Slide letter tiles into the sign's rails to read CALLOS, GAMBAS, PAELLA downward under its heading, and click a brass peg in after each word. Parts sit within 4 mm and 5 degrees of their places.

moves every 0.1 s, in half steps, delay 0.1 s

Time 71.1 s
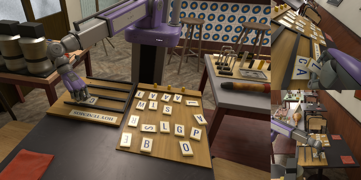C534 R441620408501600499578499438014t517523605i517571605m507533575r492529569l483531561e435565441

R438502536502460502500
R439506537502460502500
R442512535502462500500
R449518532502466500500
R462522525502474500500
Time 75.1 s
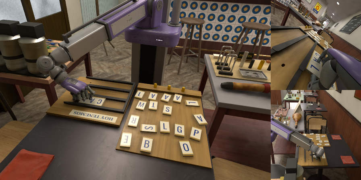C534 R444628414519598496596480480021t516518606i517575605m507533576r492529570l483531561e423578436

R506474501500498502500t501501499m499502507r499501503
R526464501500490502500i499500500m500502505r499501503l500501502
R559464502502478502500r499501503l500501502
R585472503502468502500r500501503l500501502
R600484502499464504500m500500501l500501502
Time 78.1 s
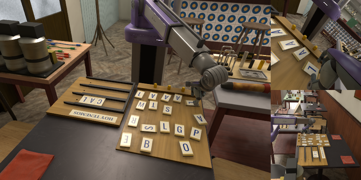C534 R573626417500600500508500600022t517520605i516576605m506536587r492531578l482532571e566570412

hold
hold
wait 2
R496498501
hold
hold
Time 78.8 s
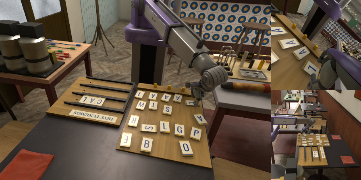C534 R573627417501600500508500600022t517520605i516576605m506536587r492531578l482532571e566571412

hold
R498512502
R498526500500500502500
R500530500
R500524500
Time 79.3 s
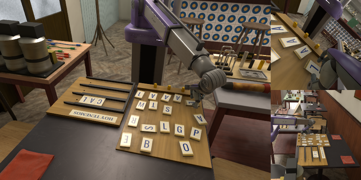C534 R573630417500600500508500600022t517520605i516576605m506536587r492531578l482532571e566573412

R498516502
R498508502t500502499i500498500
Rt501504498i501495500
hold
R498502500t500505499
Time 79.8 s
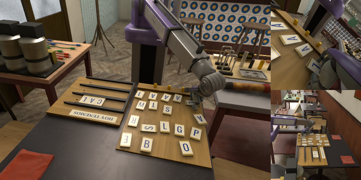C534 R573633417500600500508500600018t517522604i517575605m506536587r492531578l482532571e566576411

Rt500503500i500496500
Rt500502500i500498500m500500499l500500499
Rt500502499i500497499m500499496r500499496l501499497
Rm500498496l501499496
Rm500498496r500499496l502499496
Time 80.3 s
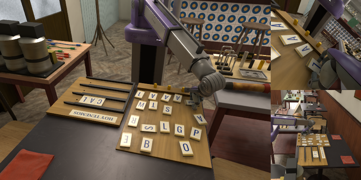C534 R573633417500600500508500600016t517524604i517574604m506536584r492530576l482532569e566576411

R498498500t500502500m500498496r500499496l502499496
R498492500m500498496r500499496l501500496
R498484500m500499496r500499496
R498474502500502500500
R493470503t500503499i500497500m500500497r500500497l501500499
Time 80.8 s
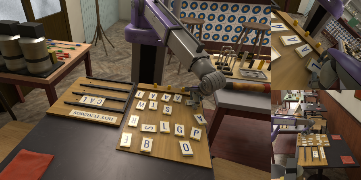C534 R573631417500600500508500600014t517524604i517573604m507533579r492529571l483531563e566575411

R473462503500508500500r500500497
R447454501500516500500m500500498
R418458502500526500500t501504499r500500497
R397470504500534500500
R387484504500536500500
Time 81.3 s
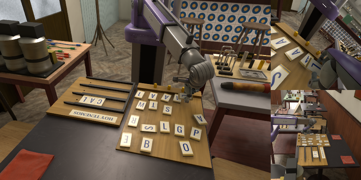C534 R560622417500600500523500597014t517524604i517573605m507533576r492529569l483531561e554567413

R383492503500536500500
R383498503500536502500
R383498503500538502500
R383498503500538502500
R383498503500536500500
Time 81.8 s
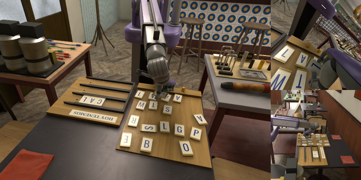C534 R530620417500600500554500584014t517524604i517573605m507533576r492529569l483531561e521565416

R383500503500536502500
R383500503500536502500
R385498503500536502500
R383498503500536502500
R383498503500538502500
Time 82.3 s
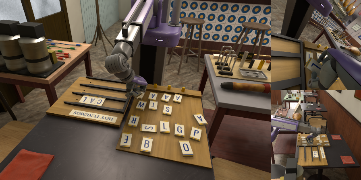C534 R500620418501600500578500562014t517524604i517573605m507533576r492529569l483531561e490565421

R383498503500538502500
R383498503500536502500
R383498503500536502500
R383498503500536502500
R383498503500536502500
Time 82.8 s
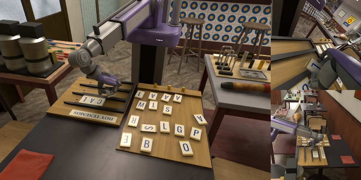C534 R470620419500600500595500533014t517524604i517573605m507533576r492529569l483531561e459565427

R383500503500538502500
R383500503502538500500
R384500501500538500500
R387502502500536502500
R393508503500534502500
